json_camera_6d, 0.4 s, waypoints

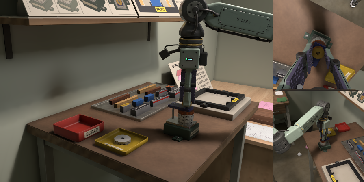R 147 21 789, -1 96 27, -21 26 -94, 27. Camera 348, 1 -96 -27
{"arm": {"position": [0.147, 0.021, 0.789], "rotation": [0.978, 0.068, -0.198, -0.208, 0.263, -0.942], "gripper": 0.027}}

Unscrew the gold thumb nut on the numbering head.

{"arm": {"position": [0.147, 0.021, 0.789], "rotation": [0.773, -0.165, 0.613, 0.634, 0.219, -0.741], "gripper": 0.000}}
